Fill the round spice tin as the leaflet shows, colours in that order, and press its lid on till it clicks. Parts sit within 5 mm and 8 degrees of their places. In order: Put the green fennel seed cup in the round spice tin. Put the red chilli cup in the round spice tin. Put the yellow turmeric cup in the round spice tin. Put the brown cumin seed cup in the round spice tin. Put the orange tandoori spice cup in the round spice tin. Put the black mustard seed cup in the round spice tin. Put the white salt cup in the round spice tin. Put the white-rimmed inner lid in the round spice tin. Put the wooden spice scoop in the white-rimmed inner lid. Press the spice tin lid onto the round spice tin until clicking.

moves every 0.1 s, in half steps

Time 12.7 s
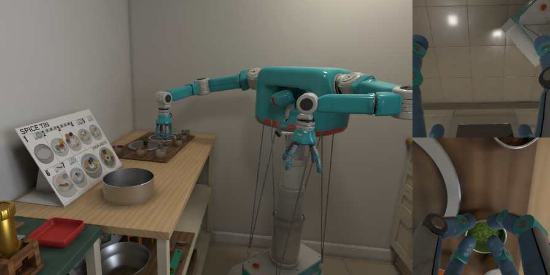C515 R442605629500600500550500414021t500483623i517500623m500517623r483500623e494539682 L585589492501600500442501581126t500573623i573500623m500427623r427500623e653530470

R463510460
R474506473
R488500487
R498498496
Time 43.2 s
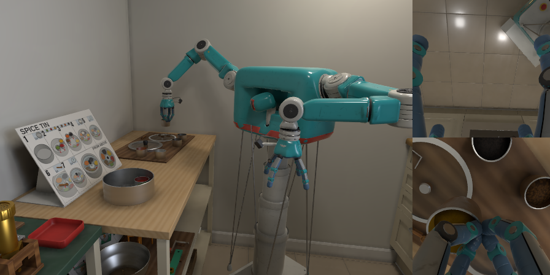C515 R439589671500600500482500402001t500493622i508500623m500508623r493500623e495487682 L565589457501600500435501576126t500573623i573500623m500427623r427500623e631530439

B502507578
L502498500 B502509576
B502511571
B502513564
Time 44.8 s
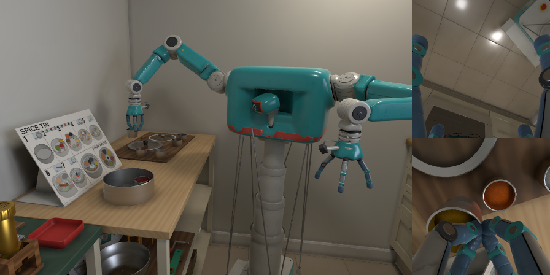C515 R410589609500600500519500402001t500493622i508500623m500508623r493500623e457487637 L606589457501600500411501546126t500573623i573500623m500427623r427500623e677530467

R505498480500502500500t500514491m501477485 B500500500
R508498454500506500500
R511500426500510500500
R515498408500514500500
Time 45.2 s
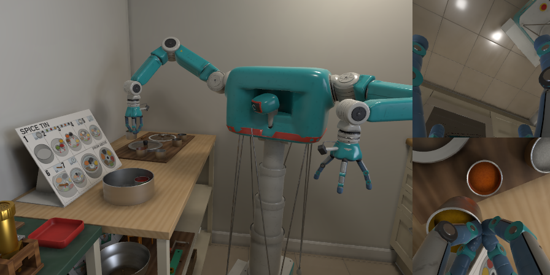C515 R411589597500600500514500401001t500493622i508500623m500508623r493500623e454489636 L605589456501600500411501546126t500573623i573500623m500427623r427500623e676530466

R519496398499516502500 L504496506
R518498394499518502500
R516498393500520500500 L503498499
R517498396500520500500
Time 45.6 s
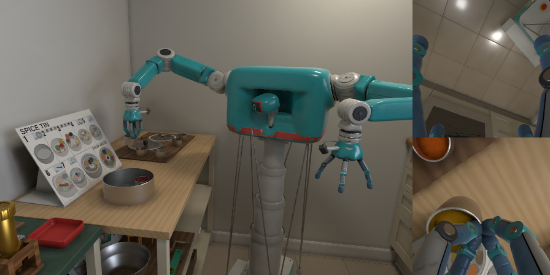C515 R415589574500600500500500400001t500493622i508500623m500508623r493500623e447503633 L606589457501600500411501546126t500573623i573500623m500427623r427500623e677530467

R519498398499522502500 L501496503
R518498400499522502500 L499496502
R517498398500522500500 L498498499
R518498396500522500500
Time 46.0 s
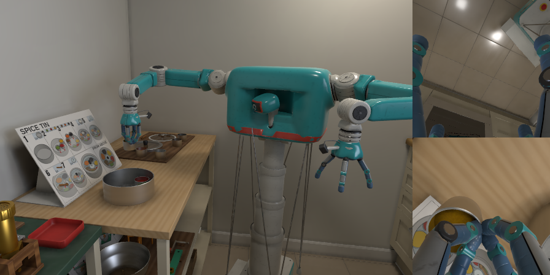C515 R419589551500600501484501401001t500493622i508500623m500508623r493500623e439522623 L606589457501600500411501546126t500573623i573500623m500427623r427500623e677530467

R518498396499520502500
R519498399497520501500e488546407
R520498397498520499500
R518498396500518500500 L499498502
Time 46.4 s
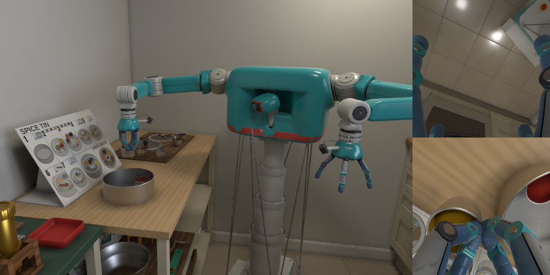C515 R423590528501600500469500405001t500493622i508500623m500508623r493500623e436534603 L606589457501600500411501546126t500573623i573500623m500427623r427500623e677530467

R518504396499516502500
R518510402499514502500
R515518421500510500500
R511522445
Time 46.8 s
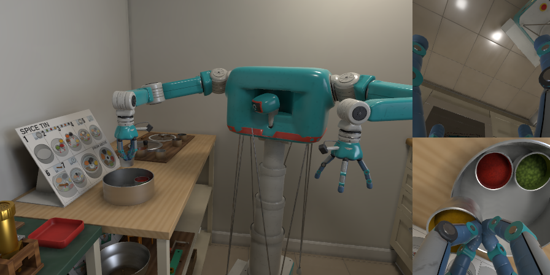C515 R426593509501600501461501408001t500493622i508500623m500508623r493500623e439540582 L606589457501600500411501546126t500573623i573500623m500427623r427500623e677530467

R506514472
R503502492
Ri478499485m501477485r522499484
Ri478499485m501477485r522499484
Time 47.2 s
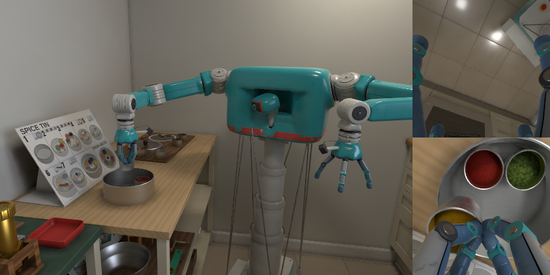C515 R427595507500600501461501408001t500493622i508500623m500508623r493500623e441541578 L606589457501600500411501546126t500573623i573500623m500427623r427500623e677530467

Ri478499485m501477485r522499484
Ri478499485m501477485r522499484
Ri478499485m501477485r522499484
R499496504i478499485m501477485r522499484
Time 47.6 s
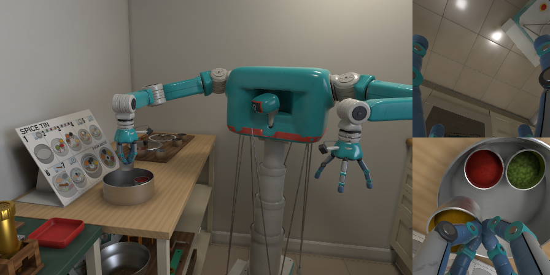C515 R427595507500600501461501408001t500493622i508500623m500508623r493500623e441541578 L606589457501600500411501546126t500573623i573500623m500427623r427500623e677530467

Ri478499485m501477484r522499484
Ri478499485m501477484r522499484
Ri478499485m501477485r522499484
Ri478499485m501477485r522499484
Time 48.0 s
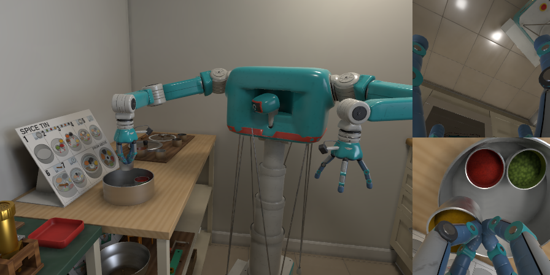C515 R426595507500600500461501408001t500493622i508500623m500508623r493500623e441541578 L606589457501600500411501546126t500573623i573500623m500427623r427500623e677530467

R502506501i478499485m501477485r522499484
R499520497503500503500i478499485m501477485r522499484
R499532497i478499485m501477484r522499484
R500538500502500501500i478499485m501477484r522499484
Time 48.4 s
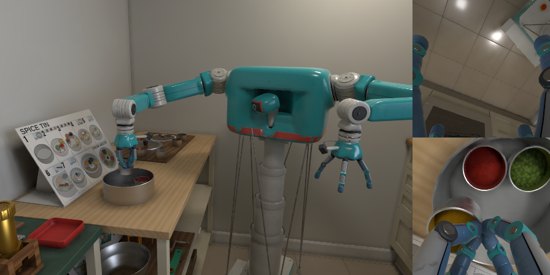C515 R426600506499600502461502408001t500493622i508500623m500508623r493500623e442543577 L606589457501600500411501546126t500573623i573500623m500427623r427500623e677530467

R500540506i478499485m501477484r522499484
R501538504i478499485m501477485r522499484
R503538503i478499485m502477485r522499484
R504538501i478499485m502477485r522499484
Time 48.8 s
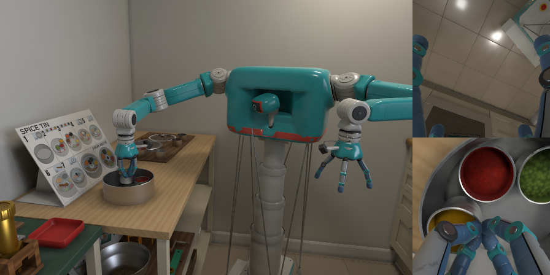C515 R426608507499600502461502408001t500493622i508500623m500508623r493500623e443547576 L606589457501600500411501546126t500573623i573500623m500427623r427500623e677530467

R503532503t501514492i478499485m502477484r522499484
R503524503i478499485m502477484r522499484
R501512503i478499485m502477485r522499484
R501502503i478499485m502477484r522499484
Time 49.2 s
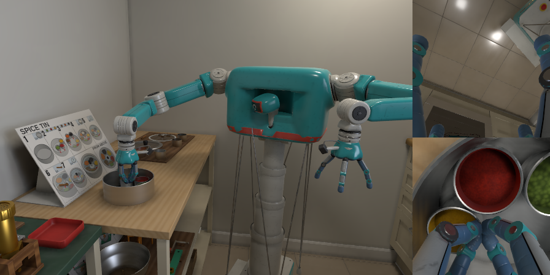C515 R426614507499600502461502408001t500493623i508500623m500508623r493500623e444550576 L606589457501600500411501546126t500573623i573500623m500427623r427500623e677530467

Ri478499485m502477484r522499484
Ri478499485m502477484r522499484
Ri478499485m502477484r522499484
Rt500507496i488499493m501488493r512499493
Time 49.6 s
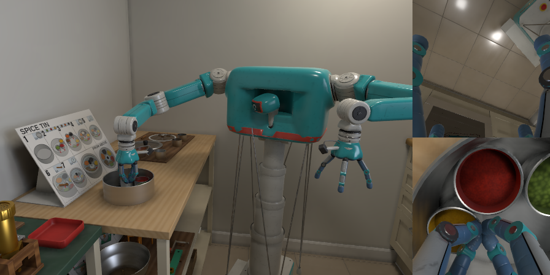C515 R427614507499600502461502408001t500493623i508500623m500508623r493500623e444550576 L606589457501600500411501546126t500573623i573500623m500427623r427500623e677530467

R500496500t500499500i499500500m500499500r501500500
Rt500498500i501500500m500501500r499500500
Rt500498500i502500500m500502500r498500500
Rt500497499i503500499m500503499r497500499
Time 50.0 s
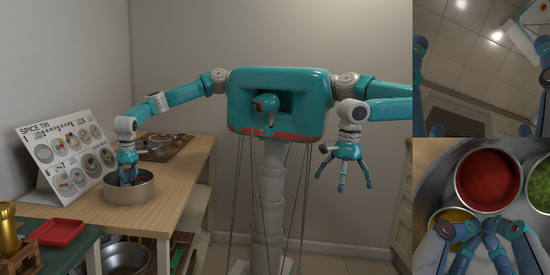C515 R426614507499600502461502408005t500491623i510500623m500510624r491500624e444550576 L606589457501600500411501546126t500573623i573500623m500427623r427500623e677530467

Rt500496500i504500499m500505499r495500499
Rt500495500i505500500r495500500
R501496503t500497500i503500500r496500500
R501482503t500499500i501500500m500501500r498500500
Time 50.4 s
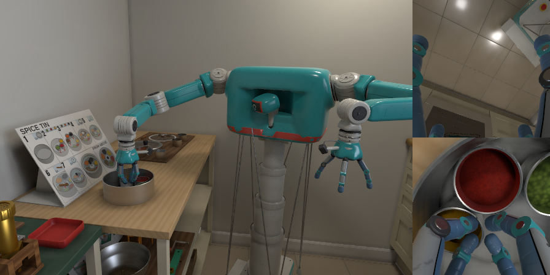C515 R427614507499600502461502408015t500486623i515500623m500514623r486500623e444550576 L606589457501600500411501546126t500573623i573500623m500427623r427500623e677530467

R501456503i499500500
R499432510t500497500i503500500m500503500r497500500e485464514
R497420527500498500500
R491432554
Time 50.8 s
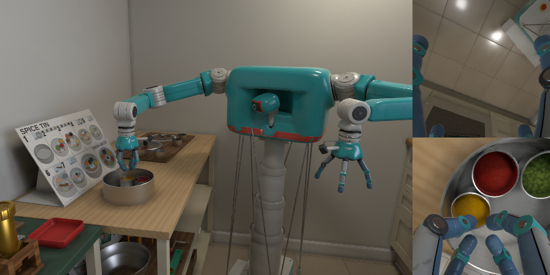C515 R426600511499600502462501408019t500484623i516500623m500516623r484500623e441543580 L606589457501600500411501546126t500573623i573500623m500427623r427500623e677530467

R486462582498496499500
R482488600499496497500
R482498606499496497500
R482506604498494499500
